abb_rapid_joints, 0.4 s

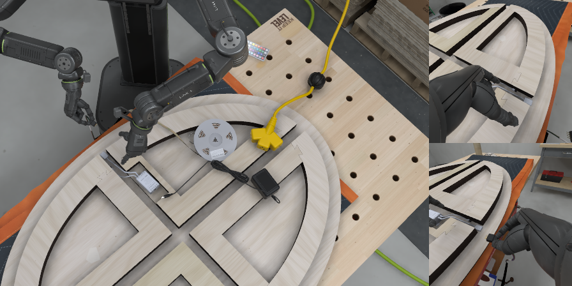R joints 67 47 -86 125 -152 73 -41, 499 -77 96, 24 61 -75, 79 -57 -21, 0, tips 13 31 104, 14 48 105, 5 38 53, -9 36 47, -18 35 43. L joints 91 31 -102 88 78 -50 86, 595 40 121, -18 -50 -84, -94 -16 30, 52, tips 12 4 104, 13 -84 106, 6 -37 62, -9 -34 56, -18 -33 50. Torso joints 811. Camera 1196 257 1643, -39 4 -92, -5 100 6
T_ROB_R: MoveAbsJ [66.6,47.1,-86.1,125.5,-152.2,72.5,-41.4], vmax, fine, tool0;
T_ROB_R: g_MoveTo 0.0;
T_ROB_R: Set_thumb [12.9,30.7,104.0];
T_ROB_R: Set_index [13.6,47.8,104.9];
T_ROB_R: Set_middle [5.4,37.8,52.8];
T_ROB_R: Set_ring [-8.9,35.8,46.8];
T_ROB_R: Set_little [-18.4,34.8,42.5];
T_ROB_L: MoveAbsJ [91.4,31.4,-102.1,88.2,77.6,-49.7,85.7], vmax, fine, tool0;
T_ROB_L: g_MoveTo 51.9;
T_ROB_L: Set_thumb [12.4,4.4,104.4];
T_ROB_L: Set_index [12.7,-83.5,105.6];
T_ROB_L: Set_middle [5.5,-36.7,62.0];
T_ROB_L: Set_ring [-8.7,-33.8,55.8];
T_ROB_L: Set_little [-18.1,-32.8,50.3];
Set_torso [811.3];

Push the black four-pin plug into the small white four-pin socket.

T_ROB_R: MoveAbsJ [66.4,47.1,-86.2,125.4,-152.4,72.4,-41.4], vmax, fine, tool0;
T_ROB_R: g_MoveTo 0.2;
T_ROB_R: Set_thumb [15.6,46.9,97.9];
T_ROB_R: Set_index [15.8,32.1,98.1];
T_ROB_R: Set_middle [5.3,37.7,52.7];
T_ROB_R: Set_ring [-8.6,35.6,47.0];
T_ROB_R: Set_little [-17.8,34.0,43.2];
T_ROB_L: MoveAbsJ [97.1,23.4,-107.9,83.2,72.5,-64.9,99.8], vmax, fine, tool0;
T_ROB_L: g_MoveTo 51.5;
T_ROB_L: Set_thumb [12.5,3.6,104.4];
T_ROB_L: Set_index [12.7,-82.7,105.6];
T_ROB_L: Set_middle [5.5,-36.7,62.1];
T_ROB_L: Set_little [-17.9,-32.8,50.5];
Set_torso [812.7];
